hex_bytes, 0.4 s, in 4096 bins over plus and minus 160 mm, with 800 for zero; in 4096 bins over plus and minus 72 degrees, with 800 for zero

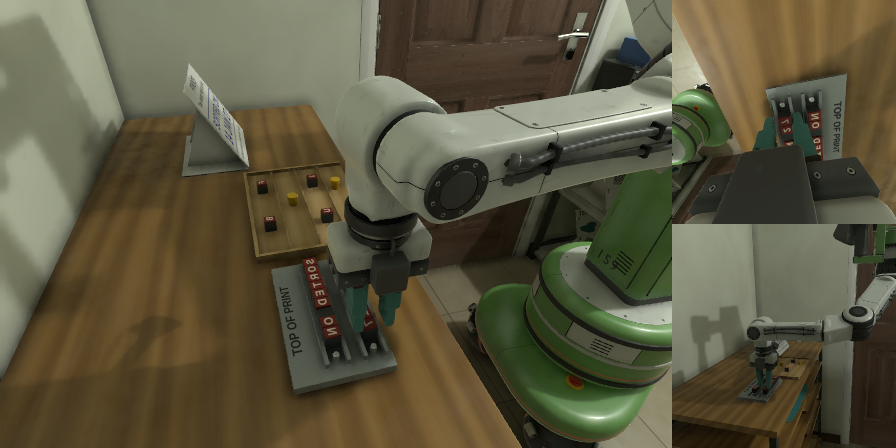R 43 351 305, -1 100 0, -97 0 -25, 26. Base. Camera 412, 0 59 81, 100 0 0

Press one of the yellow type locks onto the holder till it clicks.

61582D74A8077F79D9B91800800800
